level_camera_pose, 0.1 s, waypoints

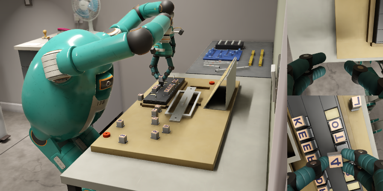R 56 430 1359, -8 99 -12, -82 1 57, 16, tips 0 -17 145, 12 17 146, -12 17 146. L 105 400 1615, 1 100 -1, -44 0 -90, 27, tips 0 22 145, 12 -22 146, -12 -22 146. Base. Camera 539, -2 36 93, 100 6 0
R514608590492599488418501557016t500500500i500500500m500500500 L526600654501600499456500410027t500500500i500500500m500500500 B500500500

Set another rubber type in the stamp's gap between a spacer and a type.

R512610596492599486409498540001t500503499i500498500m500497499 L526600654501600500455500411027 B500499500
